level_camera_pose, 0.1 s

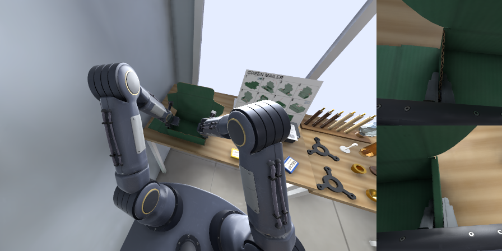R 123 642 458, 17 84 51, 94 1 -33, 10. L -92 650 532, 16 87 46, 95 0 -32, 3. Base. Camera 1448, 0 79 62, 100 0 0
R531660364517584551594501467010 L477662383516587546595500468003 B500500500

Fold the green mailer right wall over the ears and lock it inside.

R531665364517585550594500467014 L477666382516588545595500468000
